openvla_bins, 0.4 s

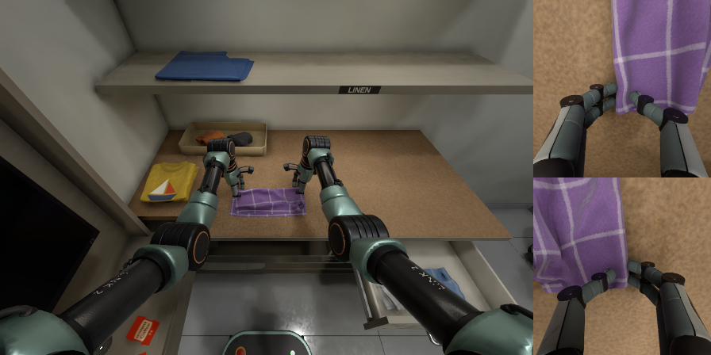R 127 43 831, -14 61 78, 1 -79 62, 14, tips 0 -17 146, 12 15 147, -12 14 147. L -111 53 821, 14 61 78, 1 79 -62, 17, tips 0 18 146, 12 -15 147, -12 -16 147. Base. Head 0 48. Camera 1465, 0 -67 -74

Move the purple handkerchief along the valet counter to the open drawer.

128 126 130 128 128 128 0 128 132 128 128 123 128 128 123 128 128 125 130 128 128 128 1 128 124 128 128 134 128 128 133 128 128 128 128 128 128
